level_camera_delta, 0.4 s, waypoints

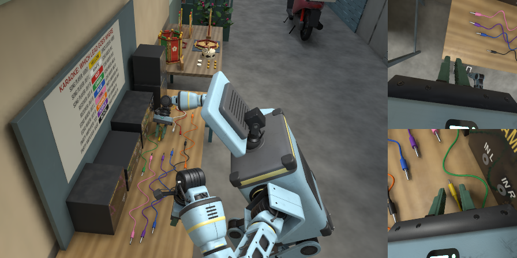R -156 1126 1413, -18 79 -59, -96 0 29, 30. L -31 876 640, -23 97 2, 9 0 100, 12. Base. Camera 1934, 2 60 80, 100 -4 0

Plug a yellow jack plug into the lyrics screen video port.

R500513500500500500500 L500500500 B500500500
